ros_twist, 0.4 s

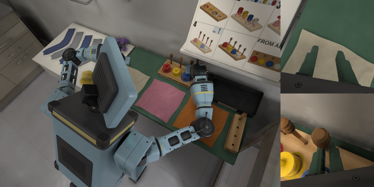R 747 -220 886, 61 41 -68, 56 -83 0, 9. L 565 185 898, 42 9 -90, 21 -98 0, 34. Base. Camera 22 -441 1813, 35 38 -85, 54 -83 -15

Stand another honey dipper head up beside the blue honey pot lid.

right_twist: {linear: {x: 0.000, y: 0.001, z: -0.021}, angular: {x: 0.00, y: 0.00, z: 0.00}}
right_gripper: {position: 0.005}
left_twist: {linear: {x: 0.000, y: 0.000, z: 0.000}, angular: {x: 0.00, y: 0.00, z: 0.00}}
left_gripper: {position: 0.034}
cmd_vel: {linear: {x: 0.000, y: 0.000}, angular: {z: 0.000}}
